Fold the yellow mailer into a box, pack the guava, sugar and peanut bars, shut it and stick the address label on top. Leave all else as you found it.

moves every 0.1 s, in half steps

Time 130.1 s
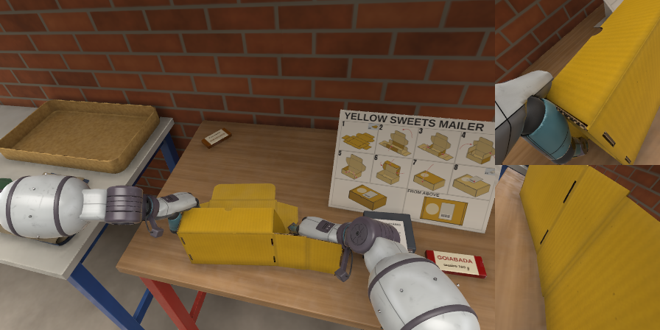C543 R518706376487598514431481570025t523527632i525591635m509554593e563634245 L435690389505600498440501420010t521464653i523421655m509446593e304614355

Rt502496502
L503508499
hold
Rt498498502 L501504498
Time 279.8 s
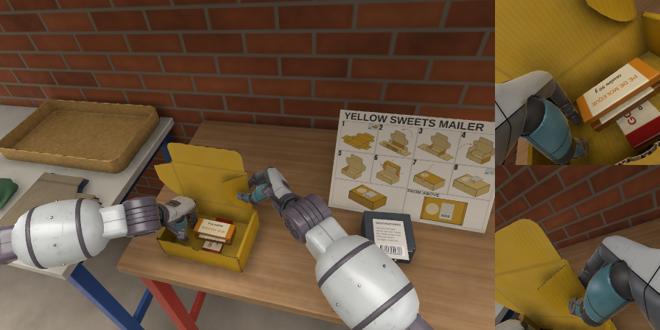C543 R476667400420553527532500595000t522544652i525570653m509556579e568657261 L430700395494600503469501405014t521466654i523419655m509446593e319624327

Ri501493498 Lt501505501i499495501
hold
Lt501504501i499496501
Lt501503501
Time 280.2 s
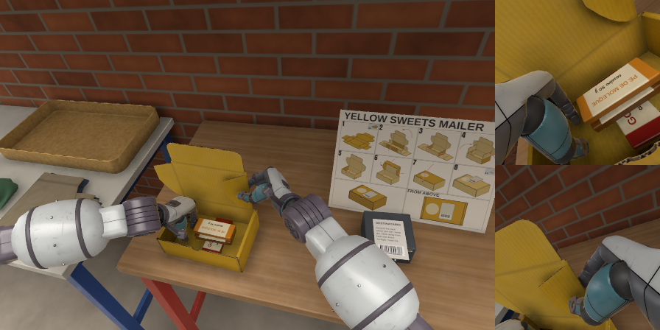C543 R476667400420553527532500595000t522545651i525569653m509556579e568657261 L430700395494600503469501405013t521466654i523419655m509446593e319624327

hold
Rt501507498 Lt502502501i500497501
hold
Ri501493498 Lt502501500i500497500
Lt501501500i500498500
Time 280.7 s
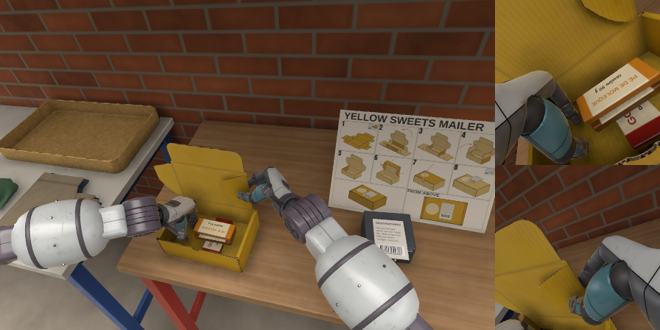C543 R476667400420553527532500595000t522546651i525569653m509556579e568657261 L430700395494600503469501405013t521466654i523419655m509446593e319624327

R497502505 Lt501500500
hold
Rt500508498i501493498 Lt501499500i500499500
Rt501511497i501490496
Rt502514496i502487495 Lt501498500i500500501
R497504505t503516495i503485494
